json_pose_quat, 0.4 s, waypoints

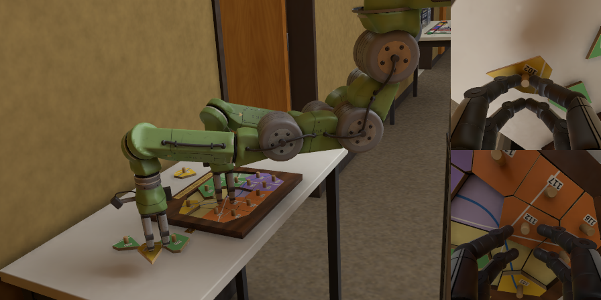R 542 76 43, 0 0 -100, -44 90 0, 30, tips 18 -23 147, 18 23 147, -18 18 146, -18 -18 146. L 590 407 72, 1 0 -100, 58 -82 1, 8, tips 18 11 146, 18 -13 146, -18 -6 146, -18 6 146. Base. Camera 11 1334 657, 36 -88 -32, -93 -35 -10
{"right": {"position": [0.542, 0.076, 0.043], "rotation": [0.001, -0.228, 0.974, -0.002], "gripper": 0.030, "thumb": [0.018, -0.023, 0.147], "index": [0.018, 0.023, 0.147], "middle": [-0.018, 0.018, 0.146], "ring": [-0.018, -0.018, 0.146]}, "left": {"position": [0.590, 0.407, 0.072], "rotation": [0.003, 0.953, 0.302, 0.002], "gripper": 0.008, "thumb": [0.018, 0.011, 0.146], "index": [0.018, -0.013, 0.146], "middle": [-0.018, -0.006, 0.146], "ring": [-0.018, 0.006, 0.146]}, "base": [0.000, 0.000, 0.000]}

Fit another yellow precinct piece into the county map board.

{"right": {"position": [0.550, 0.046, 0.067], "rotation": [0.002, -0.252, 0.968, -0.002], "gripper": 0.036, "thumb": [0.018, -0.027, 0.147], "index": [0.018, 0.026, 0.147], "middle": [-0.018, 0.025, 0.146], "ring": [-0.018, -0.025, 0.146]}, "left": {"position": [0.577, 0.332, 0.082], "rotation": [0.001, 0.802, 0.598, 0.001], "gripper": 0.000, "thumb": [0.018, 0.003, 0.143], "index": [0.018, -0.003, 0.143], "middle": [-0.018, 0.002, 0.142], "ring": [-0.018, -0.002, 0.142]}}
